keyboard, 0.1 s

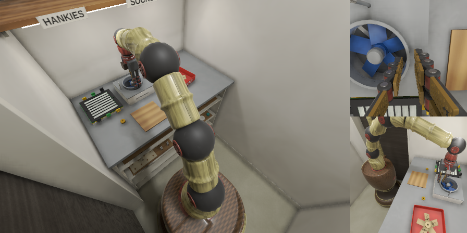R -244 602 704, 0 100 1, 66 1 -75, 20. Base. Camera 1513, 0 80 60, 100 0 0

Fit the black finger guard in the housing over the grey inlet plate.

> a12 s14
